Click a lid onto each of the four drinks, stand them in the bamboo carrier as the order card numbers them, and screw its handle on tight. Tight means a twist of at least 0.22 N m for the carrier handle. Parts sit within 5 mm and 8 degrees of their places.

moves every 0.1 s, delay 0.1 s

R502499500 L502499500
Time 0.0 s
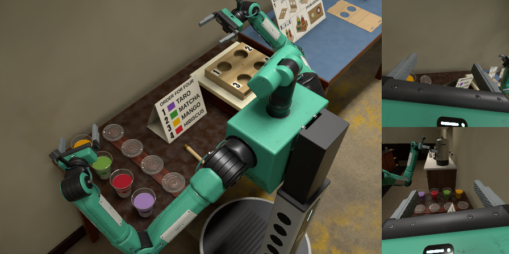C550 R521760591423507436436482575110e623827632 L411766469485507599591462517110e461843402

R505492501
R511480502
R517468503
R521459505
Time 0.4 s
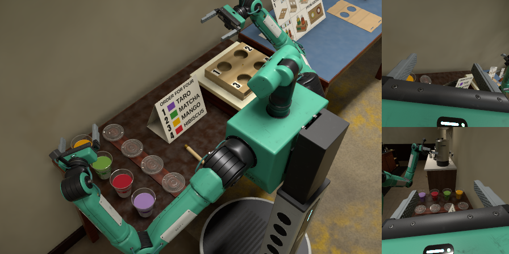C550 R524754592423507436436482575110e623825633 L411766469485507599591462517110e461843402

R521459505
R518465504
R512477502
R506490501
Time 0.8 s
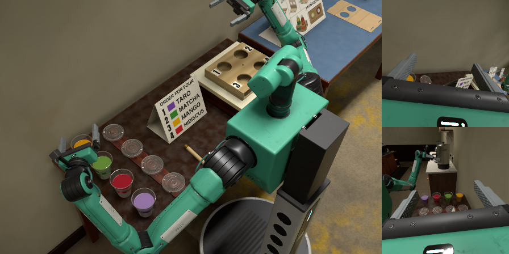C550 R532739594423507436436482575110e623814636 L411766469485507599591462517110e461843402

hold
R501499500
hold
B497497500
B490491500
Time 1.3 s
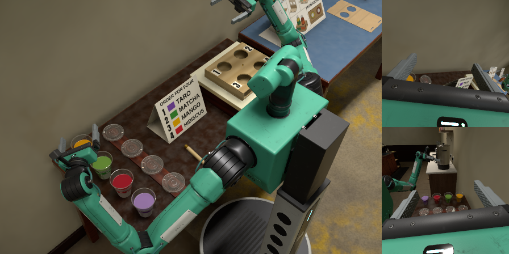C550 R532738594423507436436482575110e623813637 L411766469485507599591462517110e462843402

B480482499
B470473499
B462466499
L504497500 B457462499
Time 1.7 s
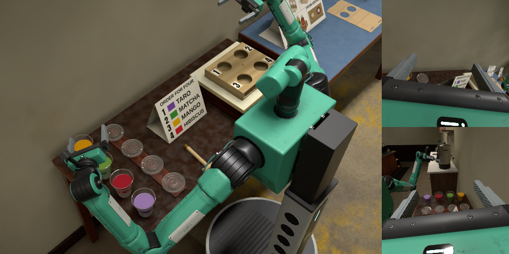C550 R542738594423507436436482575110e634813636 L421767469485507599591462516110e472843402

B455460498
B455459498
B457461499
B462466499
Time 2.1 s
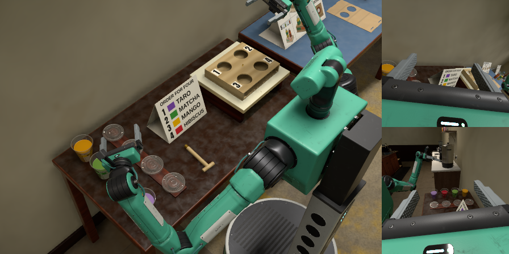C550 R570737593423507437437482575110e660813635 L447766469486507599591462516110e497843402

B469472499
B478480499
B488489500
hold
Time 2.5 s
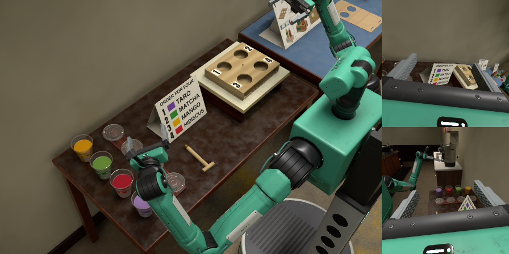C550 R589737593423507437437482576110e679813635 L467765469486507599591463516110e515843402

hold
hold
hold
hold
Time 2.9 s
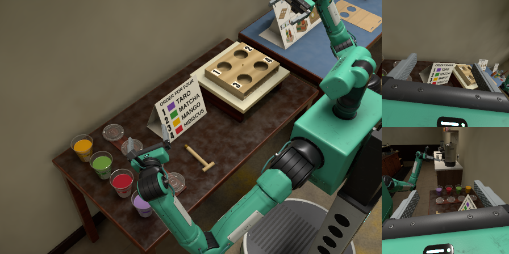C550 R589738593423507437437482575110e680813635 L466766469486507599591462516110e516843402

hold
hold
hold
hold
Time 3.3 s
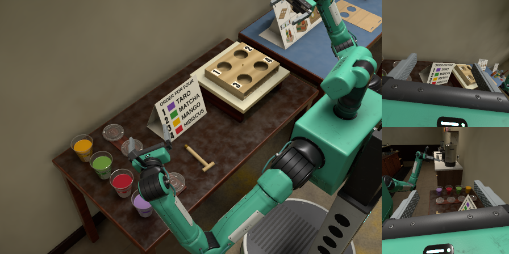C550 R590738593423507437437482575110e680813635 L467766469486507599591462516110e517843402

hold
L505512503496499501500
L508528506492498501500
L510541509490498501500
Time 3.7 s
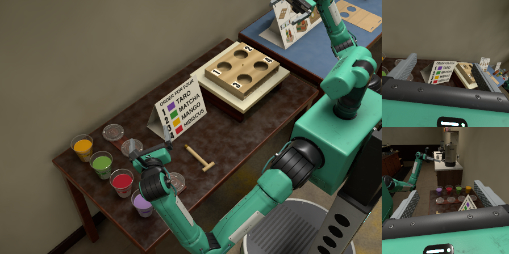C550 R589738593423507437437482575110e680813635 L468770470485511598591464518110e517844401

L512548510488498502500
L513552511486497502500
L513552511485497502500
L513552511485497501500
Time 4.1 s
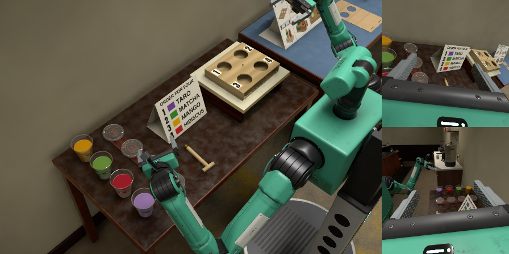C550 R589738593423507437437482575110e680813635 L472791475480529594591470528110e526852399

L513552510486497501500
L513551510486497502500
L513551510486498502500e522511494
L512551509486498501500e521510495
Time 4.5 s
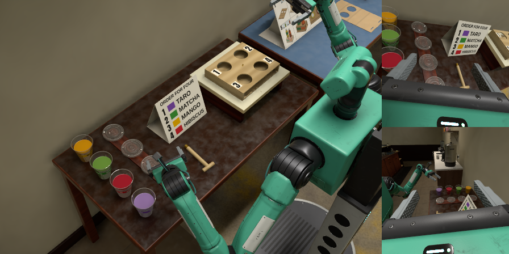C550 R590738593423507437437482575110e680813635 L478817480475549583590481539110e540859395

L512552509486497501500
L512552509486497502500
L512551509486497502500
L512551508487497501500
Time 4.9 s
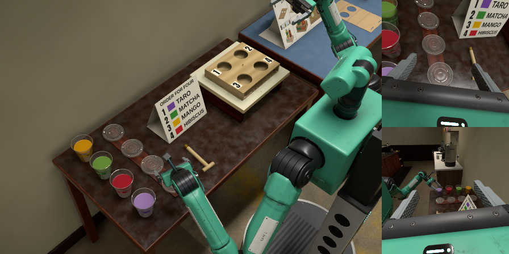C550 R590738593423507437437482575110e680813635 L483840484470565570589492545110e549862392

L511550507489497501500
L508542505491498501500
L506532503493499501500
L504518502
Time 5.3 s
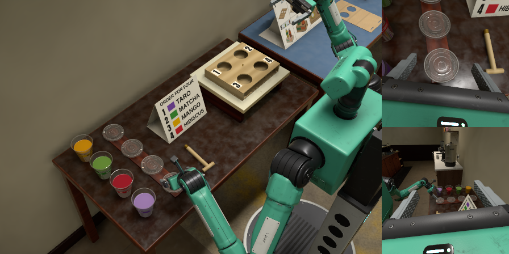C550 R590738593423507437437482575110e680813635 L486858487468573560587499549110e554864391

L502506500499500500500
hold
hold
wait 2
L501498499
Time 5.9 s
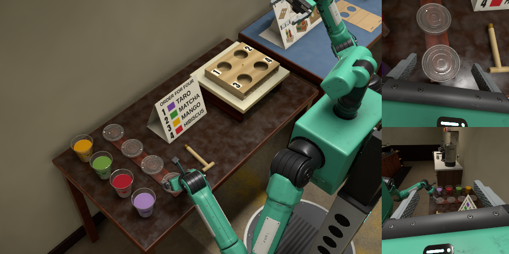C550 R590738593423507437437482575110e680813635 L487861487467574559587500549110e555864391

hold
hold
hold
L495509504
L491519509e499508510
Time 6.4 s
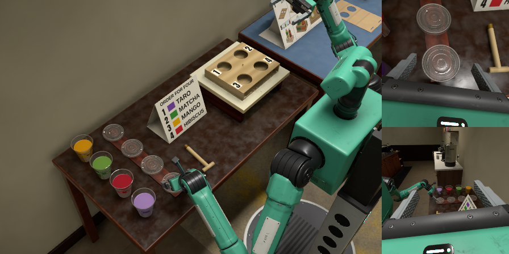C550 R590738593423507437437482575110e680813635 L487861487467574559587500549110e555864391

L492523508
L496522504
L499521501
L501518499
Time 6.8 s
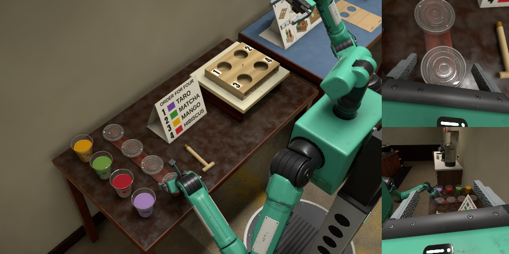C550 R589738593423507437437482575110e680813635 L484870490467574559587500549110e557867393

L501511499
hold
hold
L500499499500500500478
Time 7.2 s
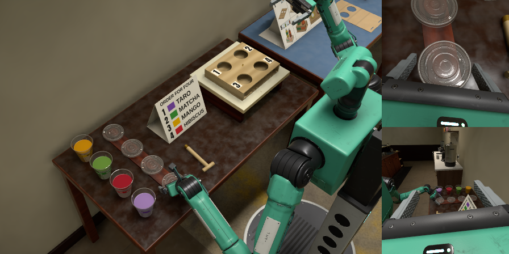C550 R590738593423507437437482575110e680813635 L484875490467574559587500549110e559868394

hold
hold
hold
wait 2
L499485497500498500500
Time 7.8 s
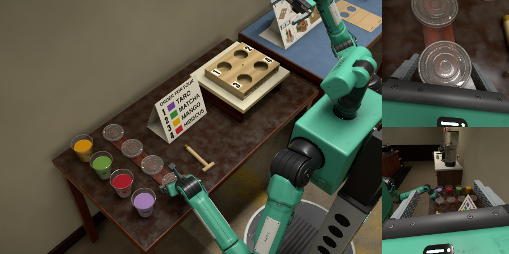C550 R590738593423507437437482575110e680813635 L484875490467574559587500549100e559868393

L496470495500497500500
L493459492500496500500
L490453488500494500500
L485453483500492500500e474489502
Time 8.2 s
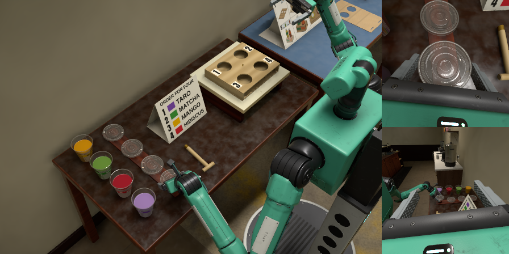C550 R590738593423507437437482575110e680813635 L482864488465574557585500552100e554866393

L479458477500489500500
L473470471500486500500
L468483466500483500500
L466495464500481500500
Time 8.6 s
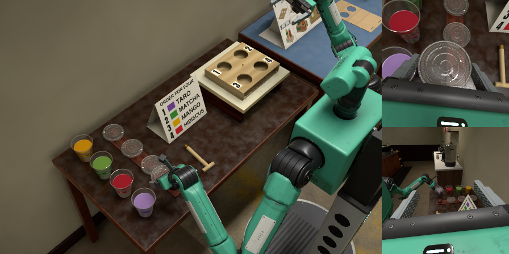C550 R590738593423507437437482575110e680813635 L473847479456574551576500565100e544861393

L467502464500482500500
L472506469500484501500
L479507476500488501500
L489505486499493500500
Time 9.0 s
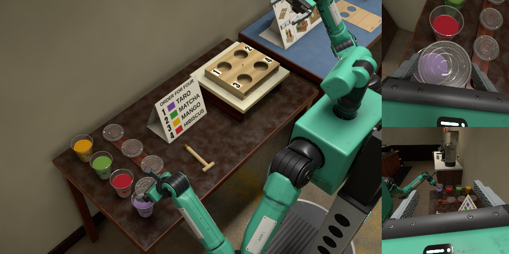C550 R590738593423507437437482575110e680813635 L459847464445574538556499583100e545860392

L497502495
hold
L501499500
L501501500e501503504
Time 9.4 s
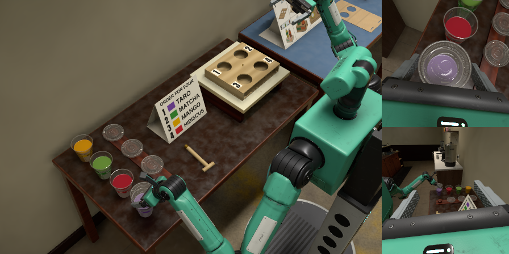C550 R590738593423507437437482575110e680813635 L455849460443575534551500586100e545861392

L500509500
L500516500
L500517500
L501515500
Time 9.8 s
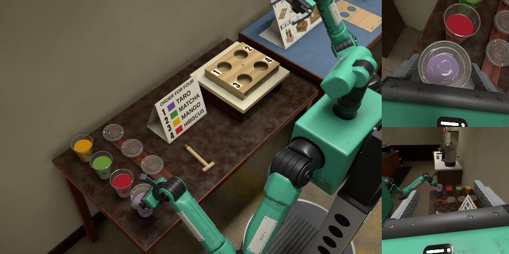C550 R590738593423507437437482575110e680813635 L455852460443575534551500586100e547862393

L501511500
L501507499
L501505499
L501506500
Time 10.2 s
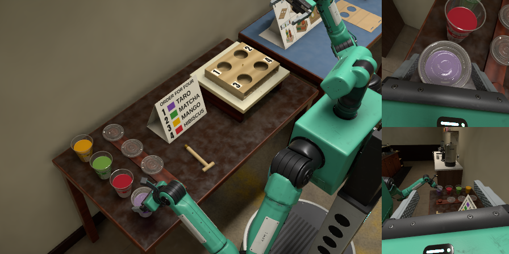C550 R590738593423507437437482575110e680813635 L455858461443574534551500586100e550864394

L501509500
L501512500
hold
L501511500500500498500
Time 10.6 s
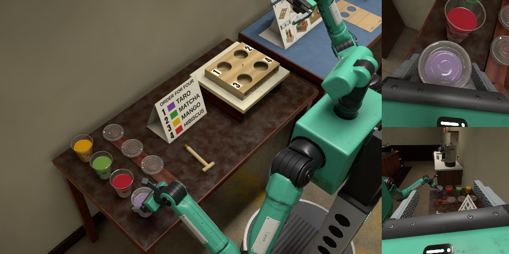C550 R590738593423507437437482575110e680813635 L455858460441573534551501586100e551865394

hold
hold
L501505500
L501500500500500497510
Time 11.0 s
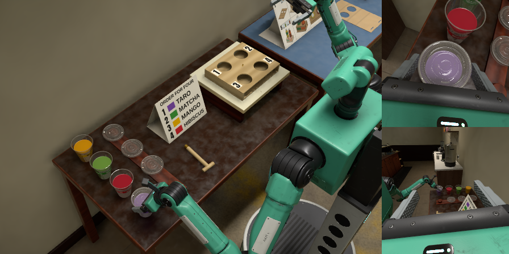C550 R590738593423507437437482575110e680813635 L455858460441573535551501586100e552865394

L501499500
hold
hold
L502496499
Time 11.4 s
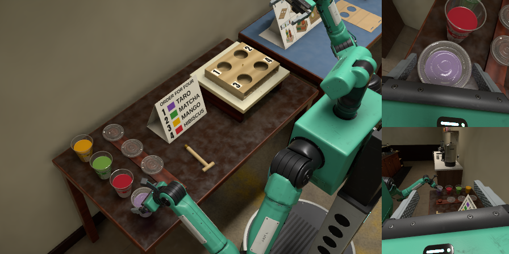C550 R589738593423507437437482575110e680813635 L455858461442574534551500586110e551864394

L501485499
L501473503
L502470517500503500500
L504474532500505500500
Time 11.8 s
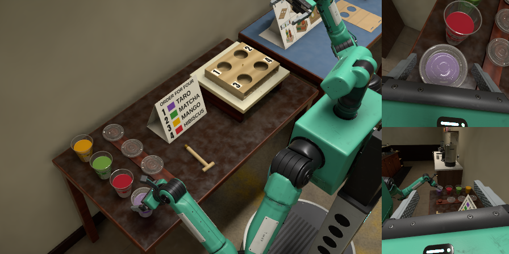C550 R590737593423507437437482575110e680813635 L455852461442574535551500586110e547862393

L505483544500507500500e469492517
L506492550500508500500e471496522
L506497553500508500500e473497524
L507499553500508500500e475498527
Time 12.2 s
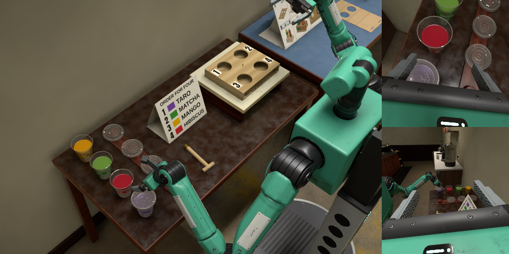C550 R590738593423507437437482575110e680813635 L457845479446574540559500581110e534859399

L507504551500508500500e481501529
L506513548501507500500
L505527539501506501500
L504539529501505501500
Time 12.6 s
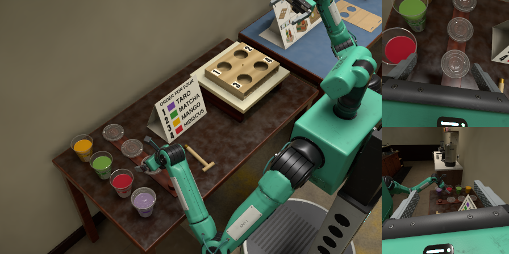C550 R589738593423507437437482575110e680813635 L459848501451575545568500574110e526859411

L503539520500504500500
L502532514
L502518507501501500500
hold
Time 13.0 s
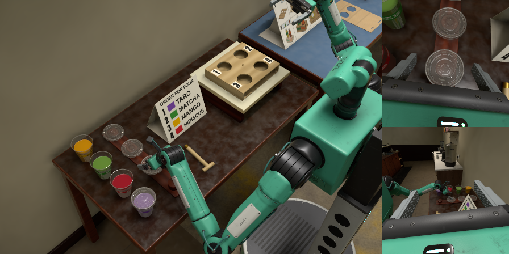C550 R590738593423507437437482575110e680813635 L460863511453575547572500570110e529864415

L501500499
hold
hold
hold
L500511500
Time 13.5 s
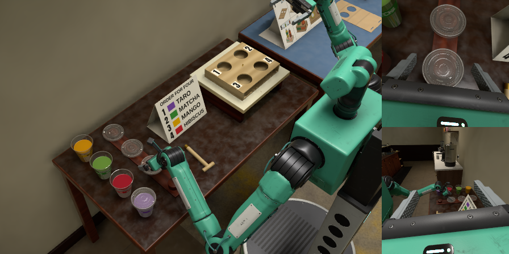C550 R590738593423507437437482575110e681813635 L460865512453574548572500569110e530865415

L500522501
L500524501
L500520500e509507502
L501512499e506505502
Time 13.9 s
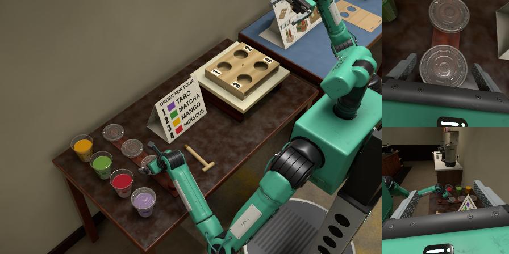C550 R590738593423507437437482575110e680813635 L460873513454574548572500569110e534867415

Le502502502
hold
L500499499500500500478
hold
